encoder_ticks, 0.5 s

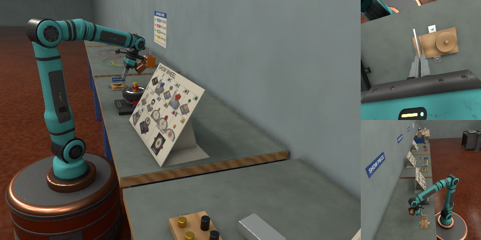R joints -79 -8 112 11 94 31, 103 436 76, -25 -27 -93, -73 68 0, 3. Base. Camera 1177 -897 535, -41 82 -40, 88 47 4
1151,1956,3325,2176,3122,2399,3,0,0,2048

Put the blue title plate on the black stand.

1238,1893,3333,2203,3160,2493,0,0,0,2048
